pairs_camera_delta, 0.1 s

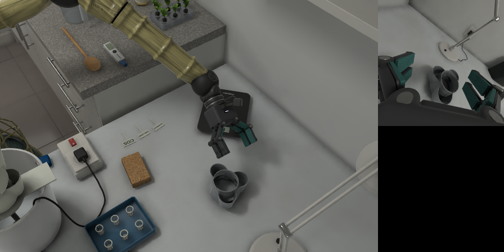R 148 71 1089, 43 89 -16, -75 25 -62, 112. Camera 1023, 0 -63 -78

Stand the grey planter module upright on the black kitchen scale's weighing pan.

position x=-26 y=+0 z=+0 rotation rx=+6.0 ry=+6.8 rz=+1.2
